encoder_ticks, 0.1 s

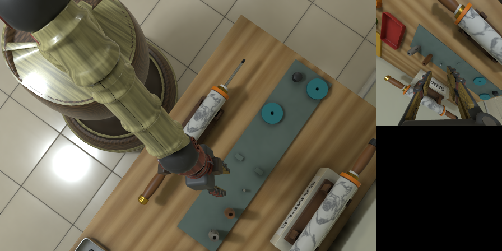R joints 13 -6 31 115 22 16 -71, 546 -85 184, 42 1 -91, -57 78 -25, 42. Torso joints 243. Base. Camera 467 -99 1352, -6 7 -100, 83 56 -1
2191,1984,2401,3359,2295,2233,1242,42,243,0,0,2048

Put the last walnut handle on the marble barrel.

2263,1911,2548,3279,2588,2267,948,42,243,0,0,2048
